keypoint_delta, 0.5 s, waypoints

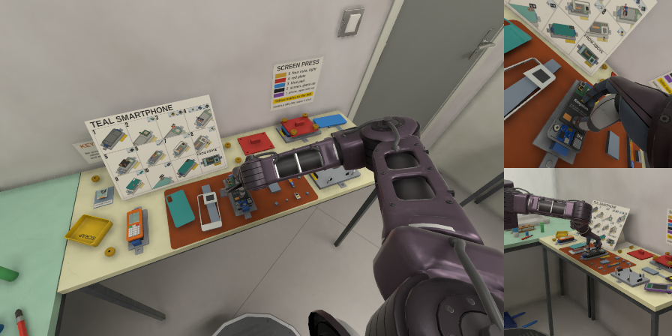R -36 541 391, -1 100 0, -33 0 94, 32, tips 17 17 105, 20 62 105, 5 62 105, -8 33 56, -18 33 50. Base. Head -20 49. Camera 582, 0 75 66, 100 0 0

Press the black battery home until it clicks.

R507508501503500498501500506t489500499i500500500m500499500r500500499l500500500 B500500500
